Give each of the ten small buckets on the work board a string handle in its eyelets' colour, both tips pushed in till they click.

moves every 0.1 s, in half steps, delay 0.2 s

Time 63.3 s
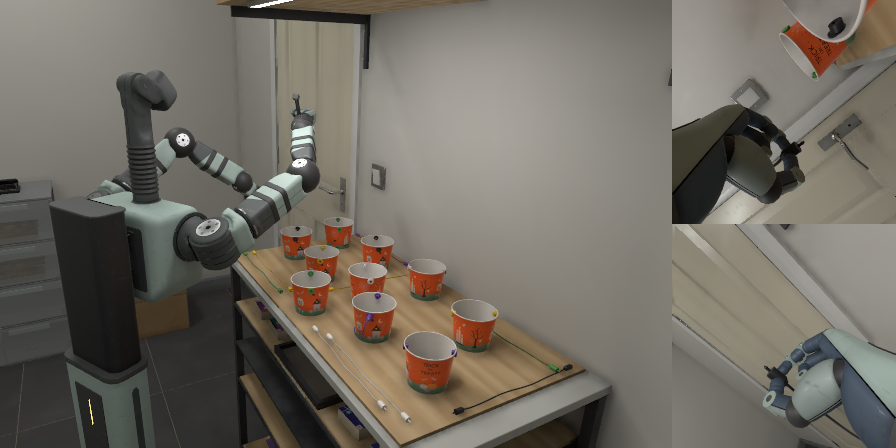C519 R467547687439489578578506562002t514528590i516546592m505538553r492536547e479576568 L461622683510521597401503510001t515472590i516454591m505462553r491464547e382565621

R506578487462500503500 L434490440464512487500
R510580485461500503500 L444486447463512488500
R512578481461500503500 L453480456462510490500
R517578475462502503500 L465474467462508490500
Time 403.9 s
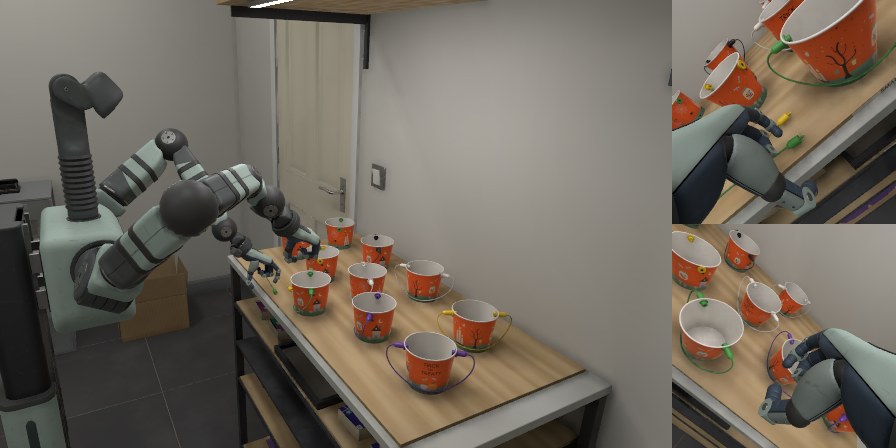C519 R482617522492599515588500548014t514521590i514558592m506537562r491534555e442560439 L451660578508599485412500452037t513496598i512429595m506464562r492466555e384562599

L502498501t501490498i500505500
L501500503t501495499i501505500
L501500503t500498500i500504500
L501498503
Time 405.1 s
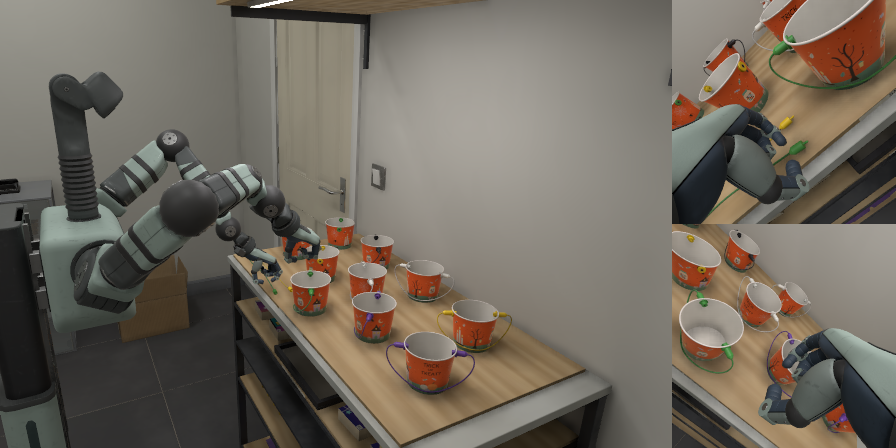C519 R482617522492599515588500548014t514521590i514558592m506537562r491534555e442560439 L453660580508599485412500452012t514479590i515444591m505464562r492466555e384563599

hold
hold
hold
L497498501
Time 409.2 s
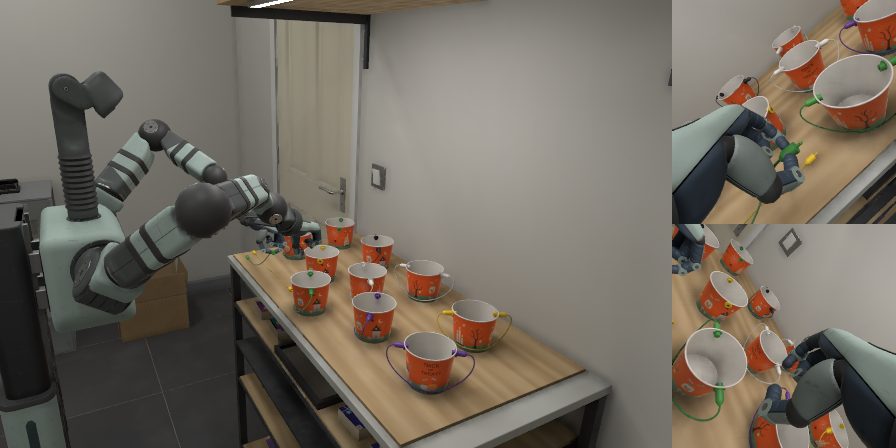C519 R485617538515597519559476577014t514521590i514558592m506537562r491534555e446562444 L458638582513596476408503462001t515472590i516453592m506464554r492466549e371557605

R480502535505472473500 L492406498472492479500m500499499r500499499
R477504533505472473500 L492406498472492479500
R472504533505472473500 L489408499470492480500
R470504532503472472500 L487408503470492480500
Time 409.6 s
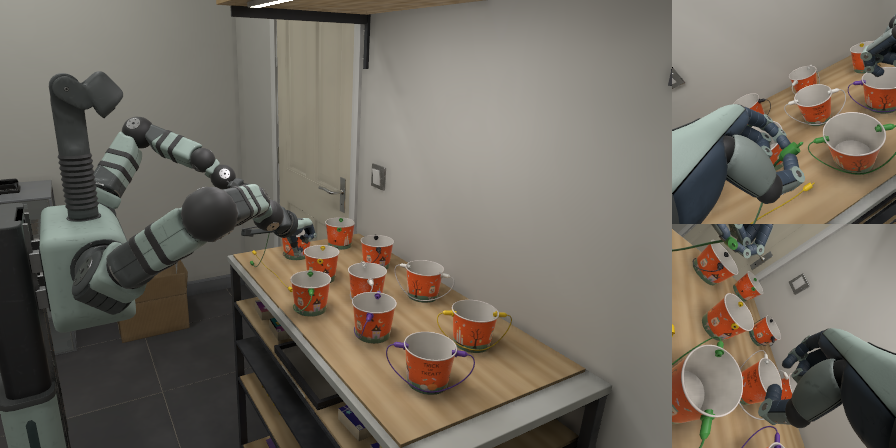C519 R482618548531591527532463587014t514521590i514558592m506537562r491534555e448564445 L457615581530584456411508455001t515472590i517454592m505462553r492465548e357556611

R469504531503472472500 L486408506471490478500
R465504529505472471500 L479412514471490478500
R461504528505472471500 L474414521470492480500
R459504529505472471500e517522511 L473414522471492481500
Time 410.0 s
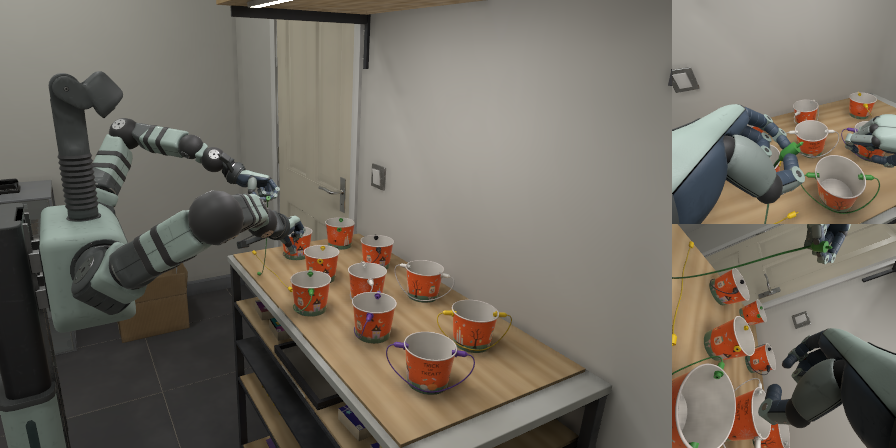C519 R477618554541584535509458590014t514521590i514558592m506537562r491534555e451566447 L455598582543570443415510448001t515472590i517454592m505462552r492464547e345558615

R458504530505472471500 L477414520472492479500
R457504528505474473500 L483412507471492478500
R454504529503472472500 L490410497471492478500
R453506528504472470500 L494408495472492479500e494506504
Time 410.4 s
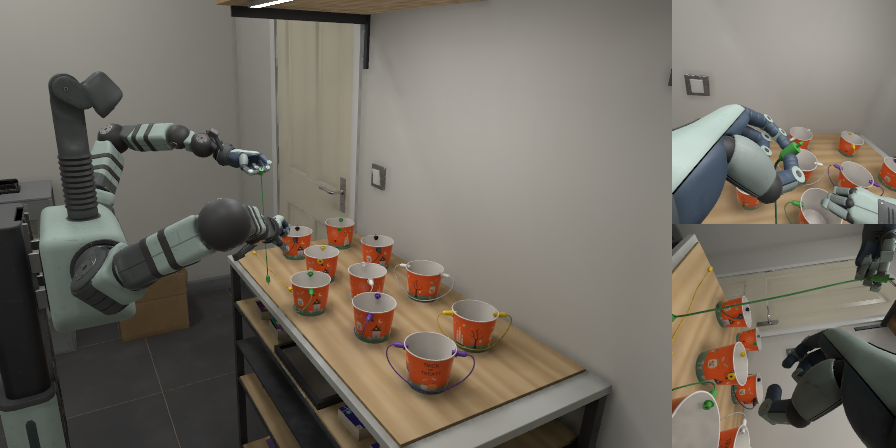C519 R468619562550572549479455587014t514521590i514558592m506537562r491534555e454570449 L450577586558546432421510440001t515472590i517454592m505462552r492464547e335563619

R453506528505472471500 L492410503471492481500e501516512
R452504529505472473500 L487418522470492480500e495524515
R448504532503472472500 L478428543471490478500e484526514
R448504532503472472500 L471446562471490478500e475536519
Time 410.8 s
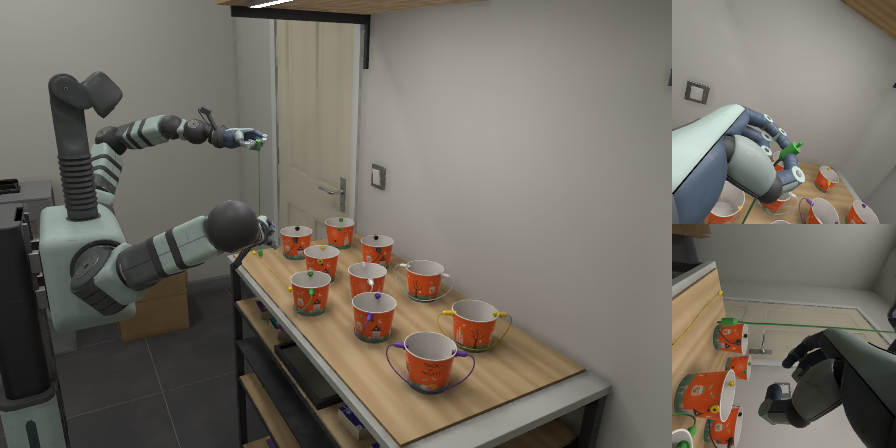C519 R459620568552559561453460579014t514521590i514558592m506537562r491534555e456573454 L449557586567522429426508433001t515472590i517454592m505462552r492464547e332565620

R448504532503472472500 L468464573472492479500
R451504536501470471500 L469484574473494482500
R453504537500470473500 L473496567477494484500
R453502537500470473500 L479502550482494487500
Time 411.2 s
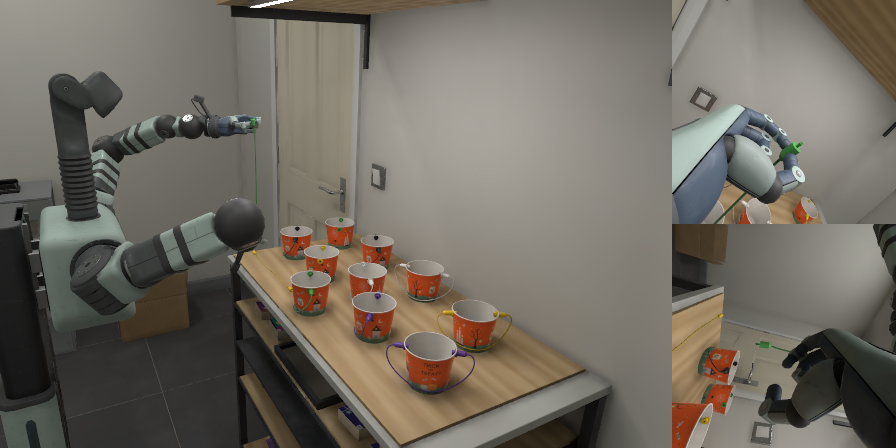C519 R449621575550549571434469568014t514521590i514558592m506537562r491534555e458574462 L445547598572500431431504428001t515472590i517454592m505462552r492464547e327572624

R453502537500472473500 L484502532487496491500
R455502536500472473500 L491500513494498495500
R458502535499472475500 Lt502489495r499499499
R467500530499476479500e494502539
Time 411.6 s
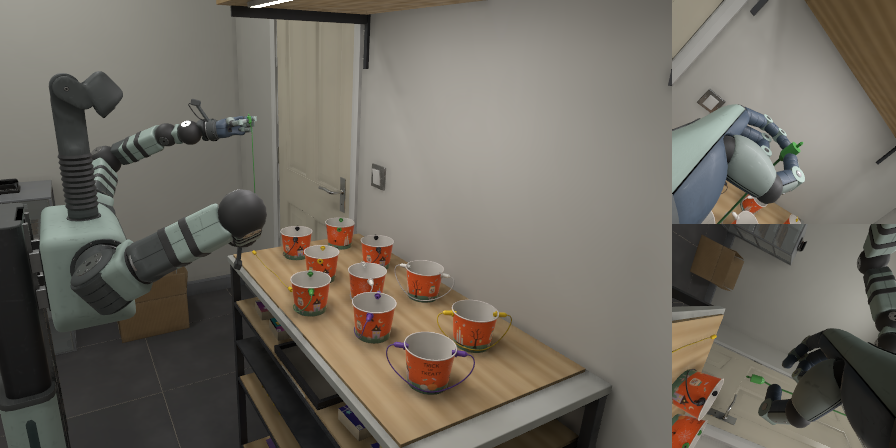C519 R439621584543540581416485552014t514521590i514558592m506537562r491534555e457572472 L440546610574483435434500425001t515472590i517454592m505462552r492464547e323581627

R475500523500482487500
R487500512499490493500
hold
hold
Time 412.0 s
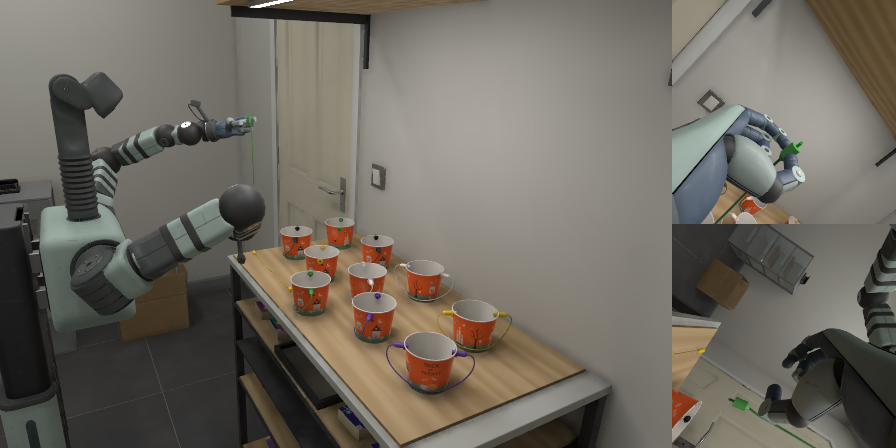C519 R431622592533534588407499536014t514521590i514558592m506537562r491534555e455572480 L440547611574482436434500424001t515472590i517453592m505462552r491463546e322581627

hold
hold
hold
L500498496
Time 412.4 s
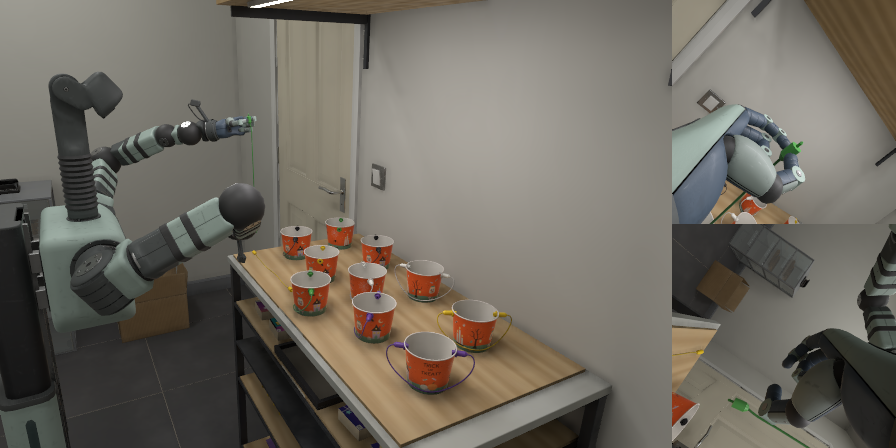C519 R431622592533535588406500535014t514521590i514558592m506537562r491534555e455572481 L440547611574482436434500424001t515472590i517453592m505462552r491463546e322581627

R501498494 L499498493
R502498492
hold
R499500497
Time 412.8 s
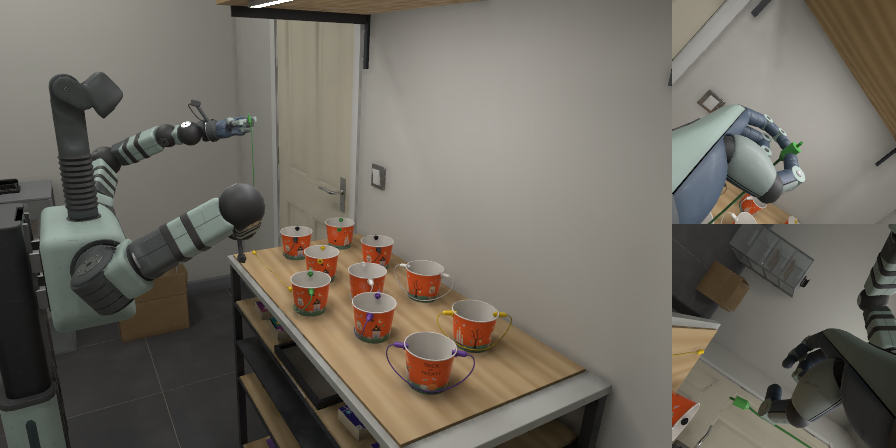C519 R431622591533535588406500535014t514521590i514558592m506537562r491534555e455572481 L440547611574482435434500424001t515472590i517453592m505462552r491463546e323581627

hold
hold
hold
hold
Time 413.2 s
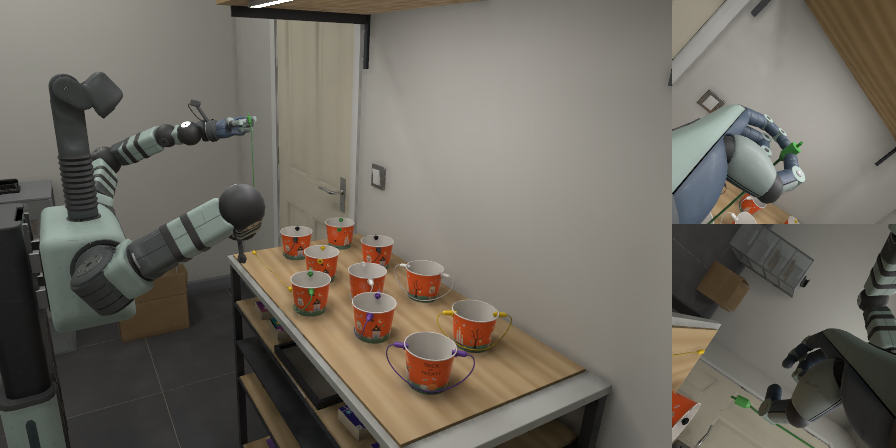C519 R431622591533535588406500535014t514521590i514558592m506537562r491534555e455572480 L440547610574482435434500424001t515472590i517453592m505462552r491463546e323581627

L500498496
hold
R503498504
R511500519 Lt503489495
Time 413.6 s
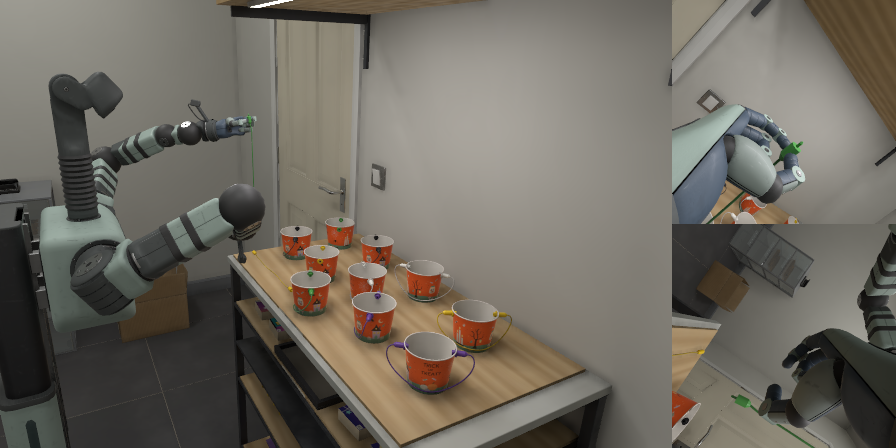C519 R431622591533535588406500535014t514521590i514558592m506537562r491534555e455572480 L440546610574482436434500424001t515472590i517453592m505462552r491463546e323581627

R516504535501500498500
R520506546
R519506543
R517504538
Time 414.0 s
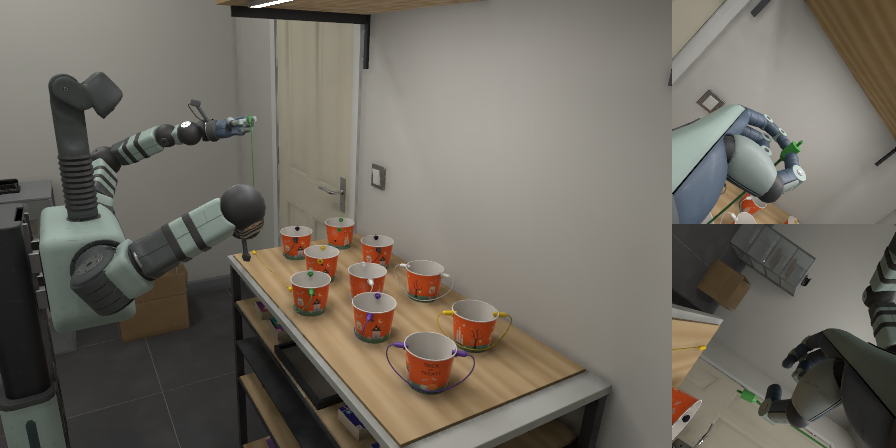C519 R433622596533534588406500535014t514521590i514558592m506537562r491534555e455573484 L440546610574482436434500424001t516472590i517453592m505462552r491463546e323581627

R512500524
hold
L498498495
hold
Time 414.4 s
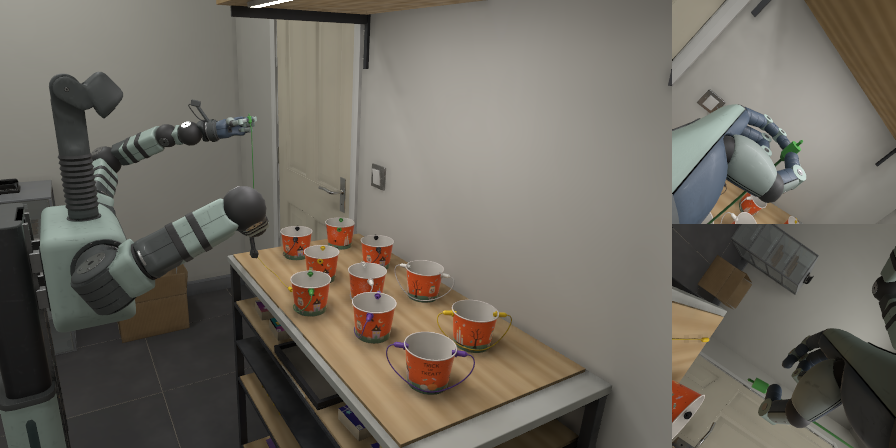C519 R437623604533534588406500535014t514521590i514558592m506537562r491534555e454576491 L440547611574482436434500424001t516472590i517453592m505462552r491463546e323581627

hold
R499500497
R502500505500502496500
R508502520498502490500
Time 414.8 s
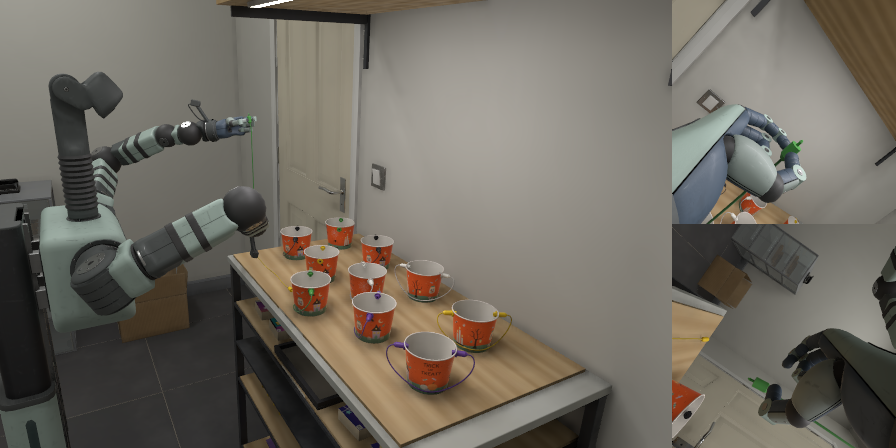C519 R437623604533534588406500535014t514521590i514558592m506537562r491534555e454576491 L440547610574482435434500424001t516472590i517453592m505462552r491463546e323581627

R513504531497500487500
R514508534498500490500
R512506526
R504502511501500498500
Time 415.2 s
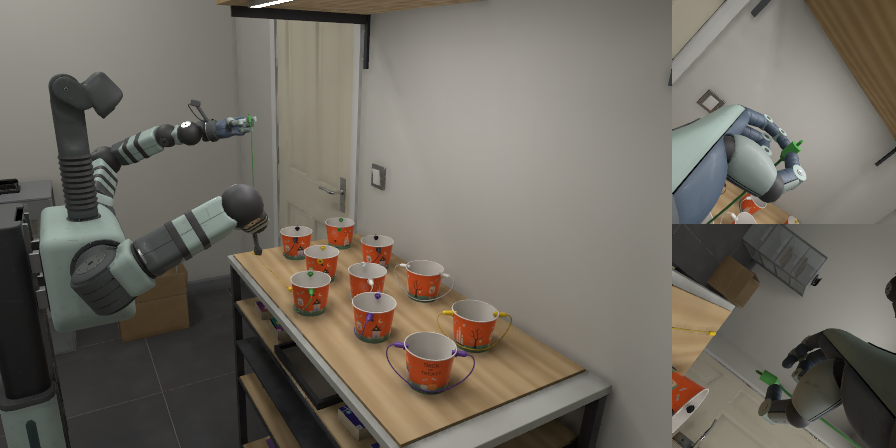C519 R440624609536533587407507536014t514521590i514558592m506537562r491534555e452576495 L440547610574482436434500424001t516472590i517453592m505462552r491463546e323581627

hold
hold
hold
hold
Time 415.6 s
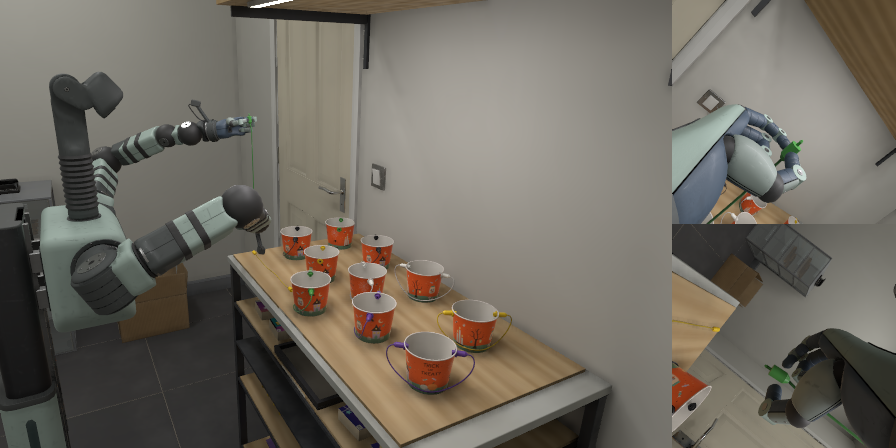C519 R441625612537532587407508536014t514521590i514558592m506537562r491534555e451577498 L440547610574482436434500424001t516472590i517453592m505462552r491463546e323581627

Ri500498500
Rt501504500i501495500
Ri501495500
Rt501504500i501495500
Rt500503500i500495500
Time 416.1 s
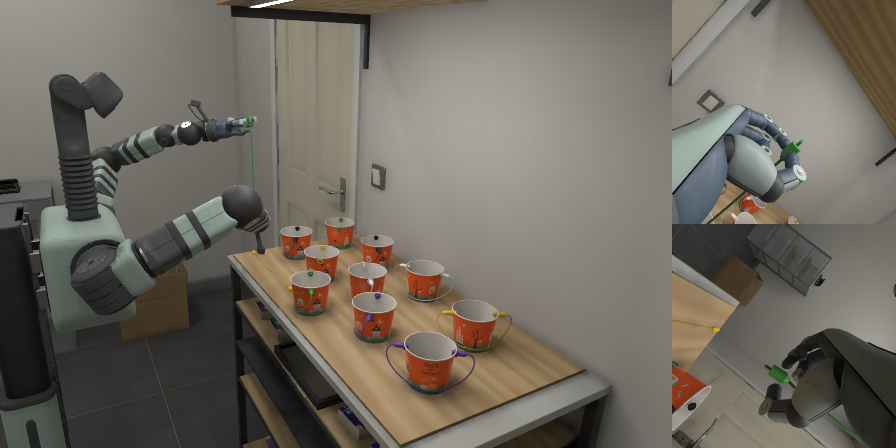C519 R441625612537532587407508536012t514522590i514556592m506537562r491534555e451577498 L440547610574482436434500424001t516472590i517453592m505462552r491463546e323581627

Ri501495500
Rt500502500i501495500
Rt500503500i501495500
Rt500500499i500498499
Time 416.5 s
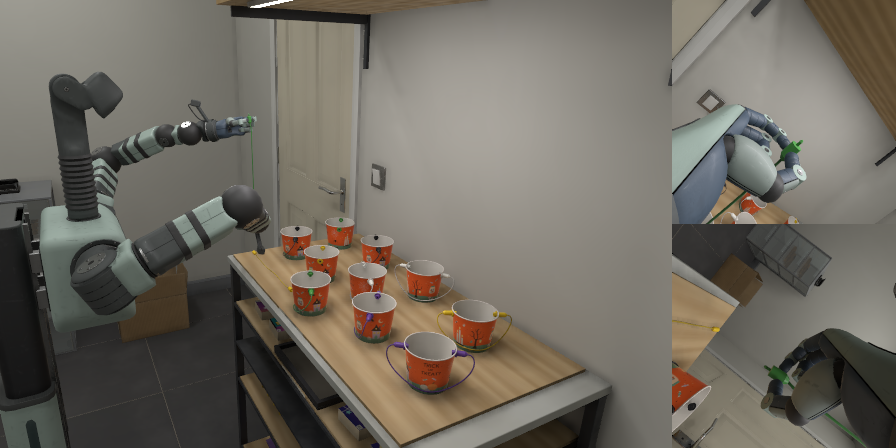C519 R441625612537532587407508536005t515526591i515550592m506537562r491534555e451577498 L440547610574482436434500424001t516472590i517453592m505462552r491463546e323581627

Rt500505497i500495496m500500498r500500499
Rt501509495i501491494m500500497r500500497
Rt501510495i502491494
Rt501511495i502490495m500500497
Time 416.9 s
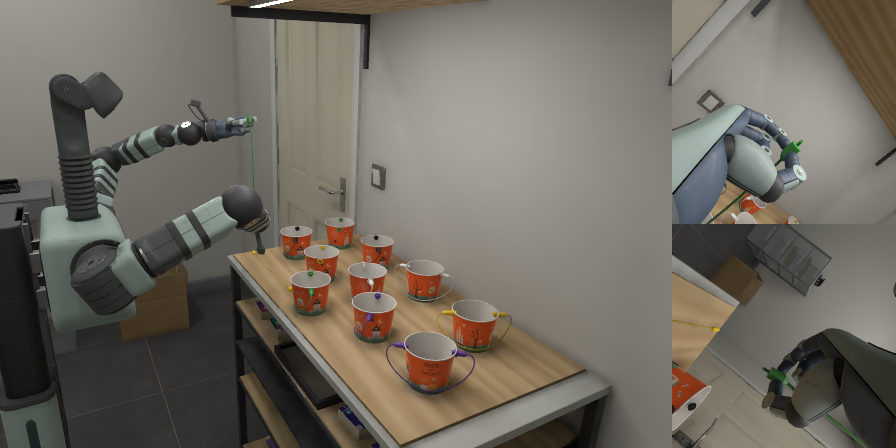C519 R441625612537532587407508536003t515526590i516547592m506537562r491534555e451577498 L440547610574482436434500424001t516472590i517453592m505462552r491463546e323581627

Rr500500498
Rm500500497r500500498
Rr500500498
hold
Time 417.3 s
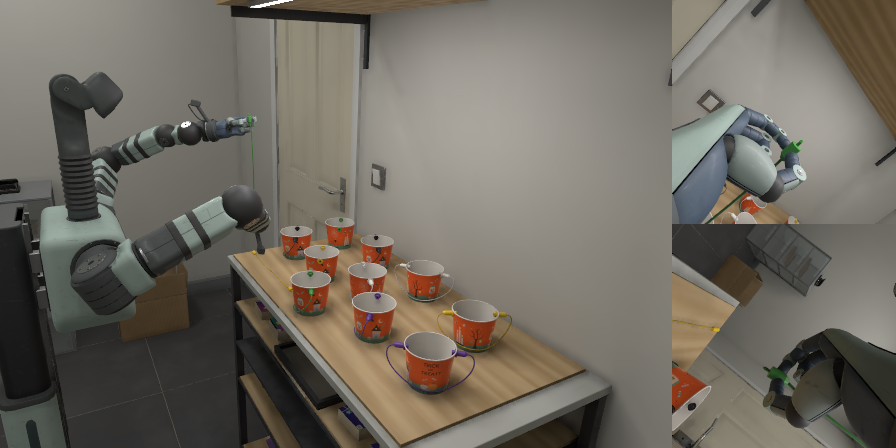C519 R441625612537532587407508536002t514527590i516546591m506537558r491534552e451577498 L440547610574482436434500424001t516472590i517453592m505462552r491463546e323581627

Rt502511495m500500498r500501498
hold
hold
Rm500500498r500501498
hold
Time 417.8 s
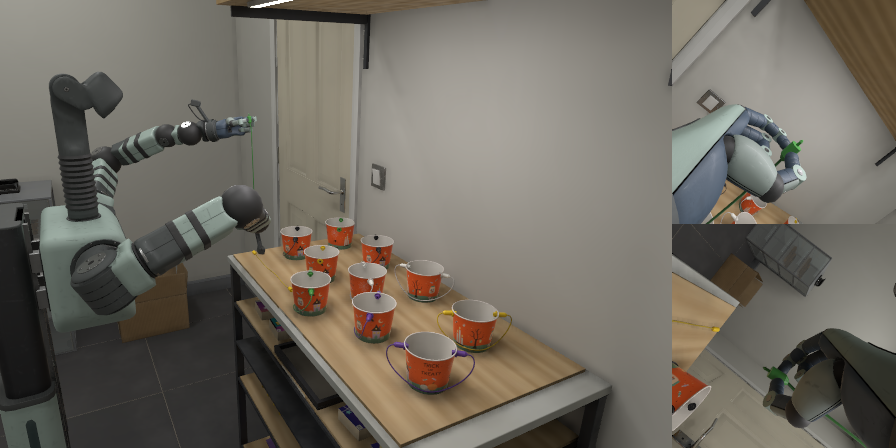C519 R441625612537532587407508536002t515527590i516546591m506537555r491535549e451577498 L440547610574482436434500424001t516472590i517453592m505462552r491463546e323581627

B503503500
B508510500
R500500500 B515520500
B522529500
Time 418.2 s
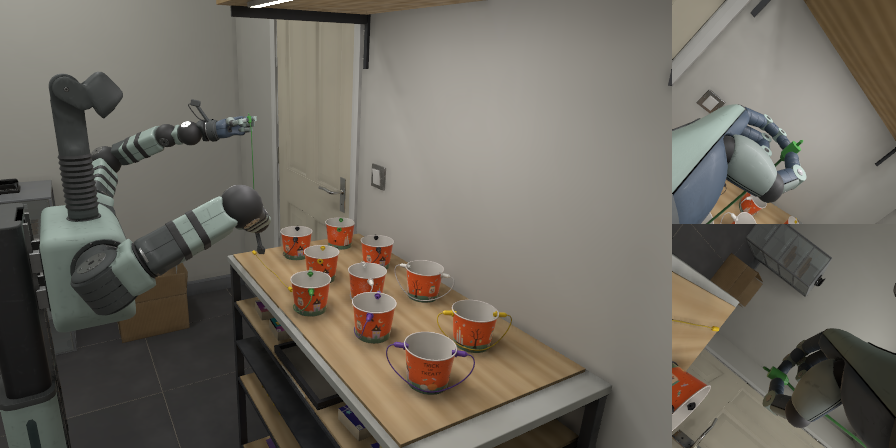C519 R441625612537532587407508536002t515528590i516546591m506537553r491536547e451577499 L440546611574482435434501424001t516472590i517453592m505462552r491463546e323581627

B529536500
R499502506 B534542500
B537547500
B540551499
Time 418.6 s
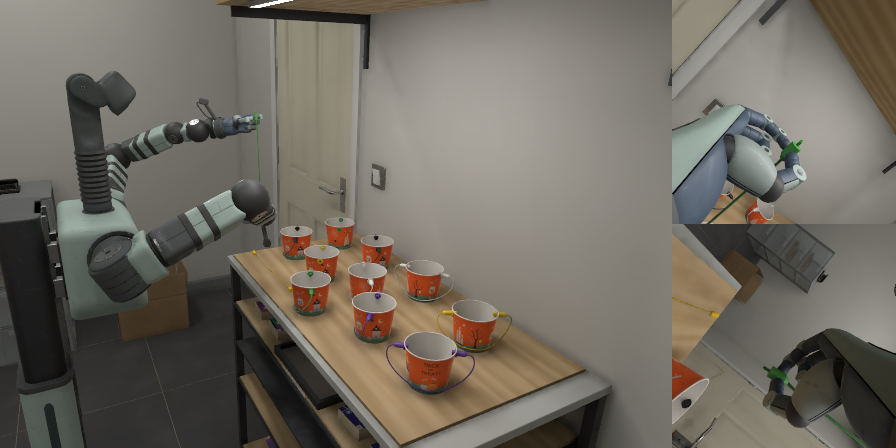C519 R444625629537532587407508536002t515528590i516546591m506537553r491536547e454577512 L443547627574482436435500424001t516472590i517453592m505462552r491463546e325581641

B542553499
B542554500
B541553500
B539551500
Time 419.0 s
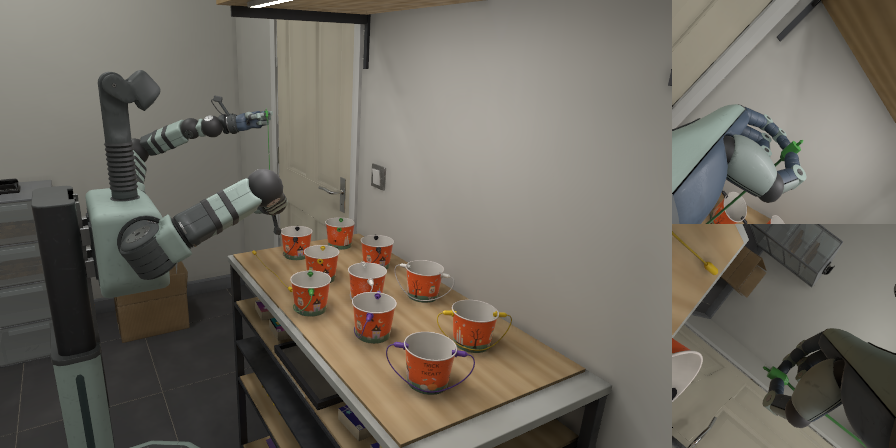C519 R448625656537532587407508536002t515528590i516546591m506537553r491536547e458577539 L447547654574482435434500425001t516472590i517453592m505462552r491463546e330581668

B536546500
B532541500
B528534499
B521527499
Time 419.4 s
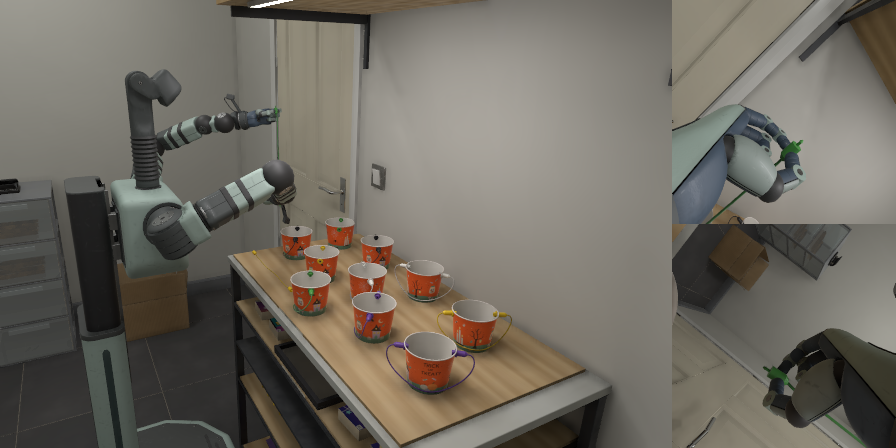C519 R452625683537533587407508536002t515528590i516546591m506537553r491536547e462577565 L451547681574482435434500425001t516472590i517453592m505462552r491463546e333581694

B514518500
B507509500
hold
hold
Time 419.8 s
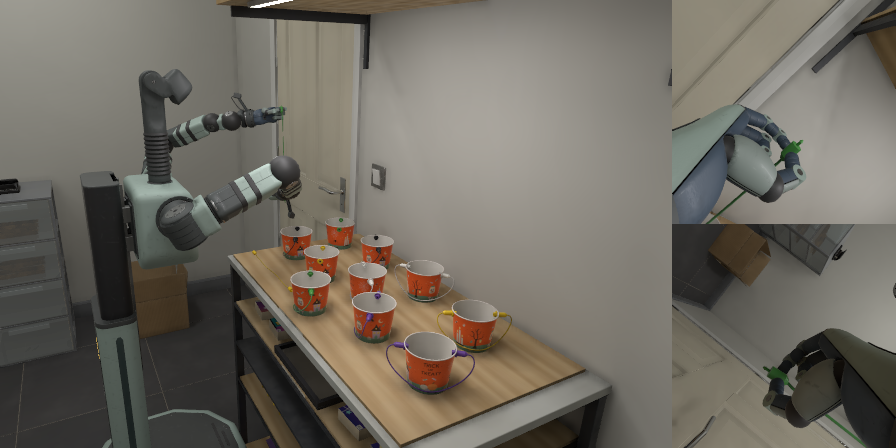C519 R455625696537533587407508536002t515528590i516546591m506537553r491536547e465577580 L454547694574482435434500425001t516472590i517453592m505462552r491463546e336581710

Lt500490495i501511493
hold
hold
hold
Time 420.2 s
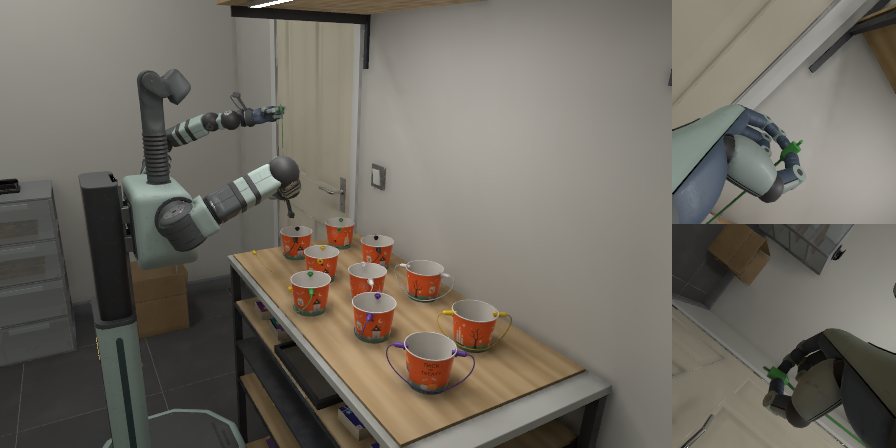C519 R454625694537532587407508536002t515528590i516546591m506537553r491536547e465577581 L454546692574482435434501425001t516472590i516454592m505462552r491463546e336581710

hold
hold
hold
hold
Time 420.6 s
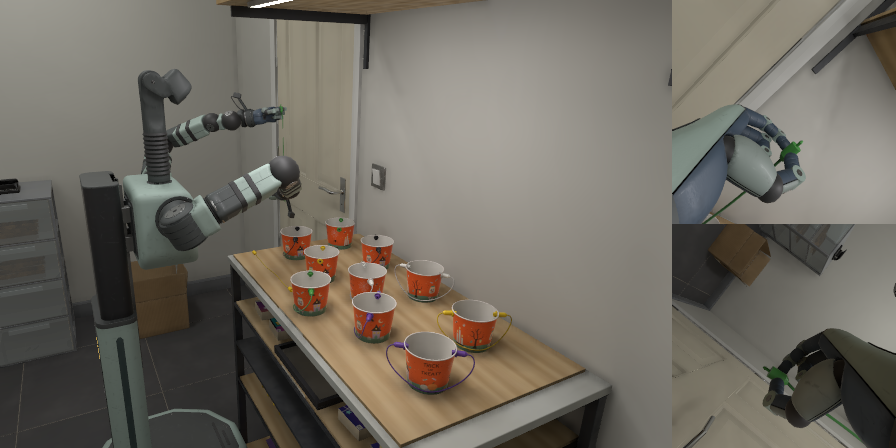C519 R454625695537532587407508536002t515528590i516546591m506537553r491536547e465577581 L454547694574482435434500425001t516472590i516453592m505462552r491463546e336581710

hold
hold
hold
hold
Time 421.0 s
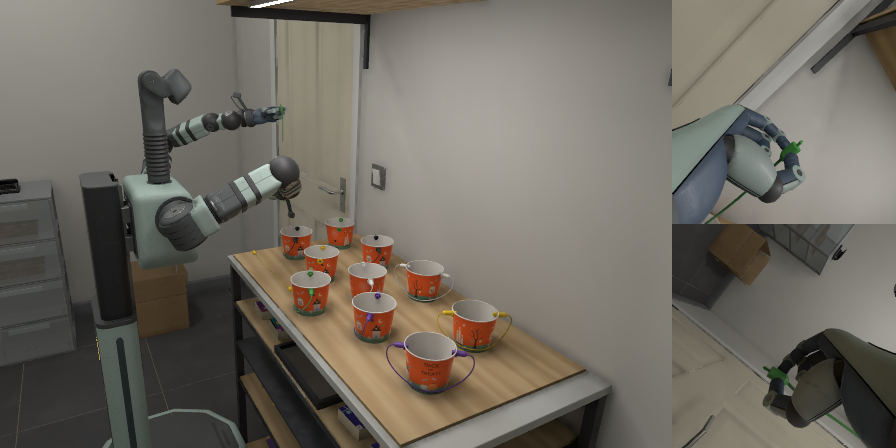C519 R455625695537532587407508536002t515528590i516546591m506537553r491536547e465577581 L454547694574482435434500425001t516472590i516453592m505462552r491463546e336581710

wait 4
R500494491504506506500t502513493i502489493m500501500r500501500 L512514504507504499500t501488494i502512492
R503490486507514513500t503516491i503486491 L526532511513508500500t502485492i503515489
R507486481510522521500 L538548514518512500500
R509484478511524523500t502517491i503485491 L541554516520514501500t502483491i504516489
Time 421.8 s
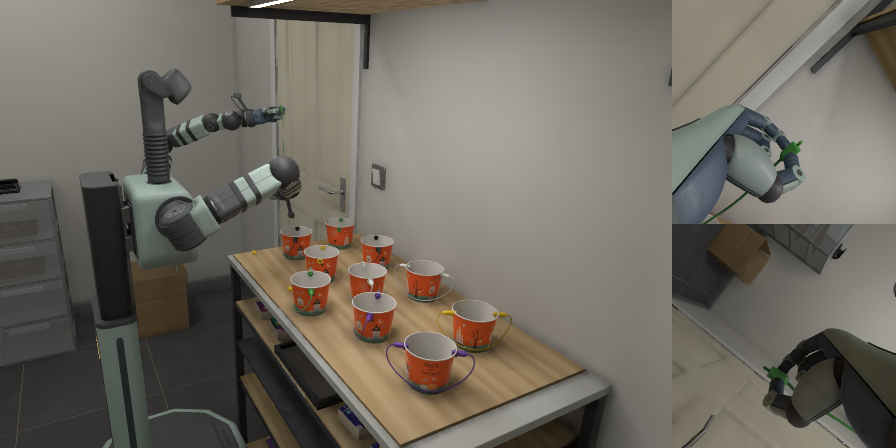C519 R454625695538532587408507538002t515528590i516546591m506537553r491536547e465577581 L455547694573483434434502425001t516472590i516453592m505462552r491463546e337581711

R510482476510526525500t502517491 L539556515521512502500
R510482476512526526500 L533554514521510502500
R510484476512528526500 L527552509521510502500
R512486477510528525500 L523550507520508501500
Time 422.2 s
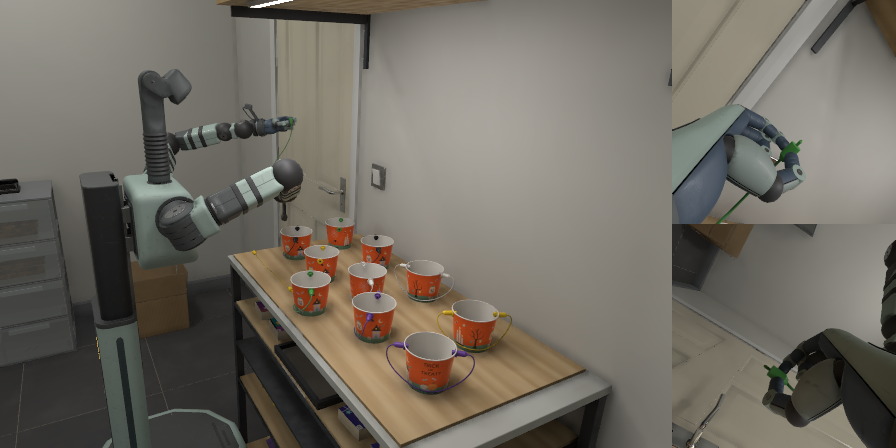C519 R456622692545533583414491551001t516528590i516546592m506538553r491536547e468578576 L462558697568491427428510432001t516471590i516454592m505462552r491463546e343582712

R513486479509526527500 L522546505520506501500
R513488479509526527500 L520546505521504504500
R513488479509526527500e511516488 L517544502521504504500
R513488478509526527500e510516489 L513542500519504503500
